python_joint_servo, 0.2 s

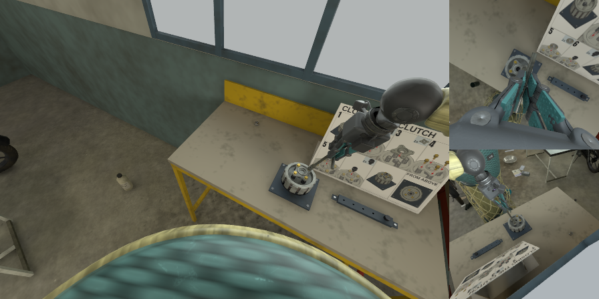R joints 127 71 60 139 -89 -73 -104, 538 -264 281, 24 12 -96, -16 -97 -16, 8. Torso joints 735. Base. Camera 125 11 729, 63 10 -77, 15 -99 0
arm.servo_j([2.209, 1.248, 1.054, 2.420, -1.550, -1.278, -1.810])
arm.gripper.move(0.008)
torso.move(0.735)
base.move(0.000, 0.000, 0.000)

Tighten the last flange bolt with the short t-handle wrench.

arm.servo_j([2.210, 1.244, 1.052, 2.422, -1.558, -1.277, -1.850])
arm.gripper.move(0.000)
